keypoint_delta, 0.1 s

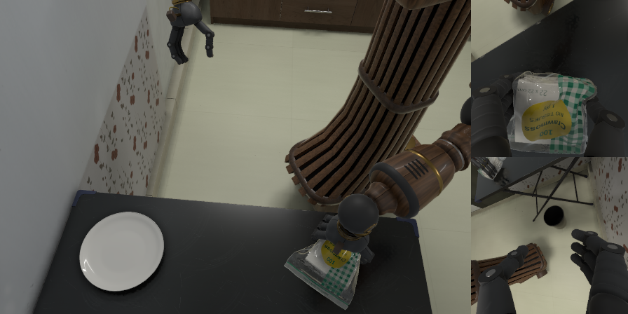R -111 798 936, 23 78 -59, -93 35 10, 71, tips 0 -45 145, 23 44 147, 0 44 147, -23 44 147. L 267 923 392, 11 99 14, 79 0 -61, 88, tips 0 56 145, 23 -47 146, 0 -50 146, -23 -52 146. Camera 1713, 1 82 58, 100 -1 0

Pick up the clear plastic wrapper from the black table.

R502502493505490491502504501t500498500i500501500m500501500r500501500 L482468517491500524508497498t500489500i500506500m500509500r500510500
